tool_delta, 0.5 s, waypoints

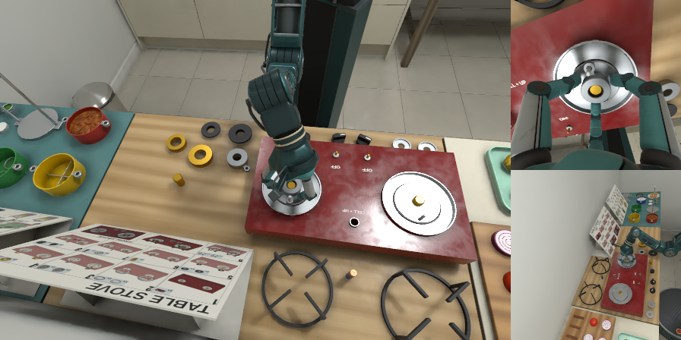R 39 567 282, 0 100 -1, -57 1 82, 51, tips 0 -34 153, 29 17 153, -29 17 153. Base. Camera 654, -7 87 49, 100 8 0

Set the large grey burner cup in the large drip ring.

R511534469500500512516t500492500i508504500m492504500
